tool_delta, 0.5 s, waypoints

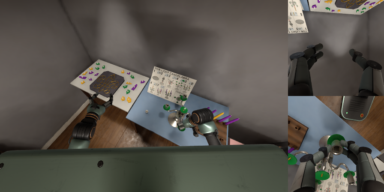R 277 684 183, -4 100 6, -98 -2 -21, 19, tips 0 -18 145, 12 17 146, -12 18 145. L -252 507 325, 6 25 97, -98 -17 10, 68, tips 0 43 146, 12 -41 147, -12 -42 147. Base. Camera 1683, 0 84 54, 100 0 0

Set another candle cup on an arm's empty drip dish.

R502501501500500626485t500519492i500486495m500484494 L500500500500500500501t500500500i500500500m500500500 B500500500
